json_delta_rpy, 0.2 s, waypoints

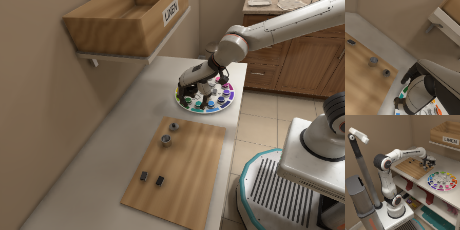R 560 164 890, 0 1 -100, 98 22 0, 30, tips 21 31 176, 22 102 178, 9 62 105, -14 57 93, -30 55 84. Camera 282 663 1438, 43 -54 -72, -85 -52 -11

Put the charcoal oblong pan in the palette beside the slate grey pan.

{"arm": {"position": {"x": 4.6, "y": 53.8, "z": 0.1}, "rotation": {"roll": 0.5, "pitch": 0.0, "yaw": 0.7}, "thumb": {"thumb_x": 0.1, "thumb_y": 0.1, "thumb_z": 0.0}, "index": {"index_x": -0.4, "index_y": -0.5, "index_z": -0.1}, "middle": {"middle_x": -0.1, "middle_y": 0.4, "middle_z": 0.3}, "ring": {"ring_x": -0.1, "ring_y": 0.1, "ring_z": -0.2}, "little": {"little_x": 0.4, "little_y": 0.0, "little_z": 0.0}}}
